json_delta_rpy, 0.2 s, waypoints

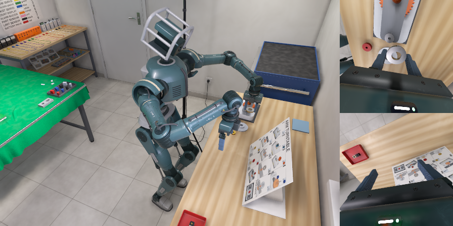R 487 -252 317, 0 0 -100, 0 100 0, 110. L 477 298 116, 0 0 -100, 100 5 0, 51. Base. Camera 669 -992 1037, -42 67 -61, 86 51 -3

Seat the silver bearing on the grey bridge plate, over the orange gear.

{"right": {"position": {"x": -0.1, "y": 0.0, "z": -0.1}}, "left": {"position": {"x": -13.8, "y": 49.8, "z": 18.0}, "rotation": {"roll": 0.1, "pitch": 0.2, "yaw": 0.0}, "grip": 0.36}, "base": {"forward": 0.0, "left": -0.1, "turn_left": 0.0}}
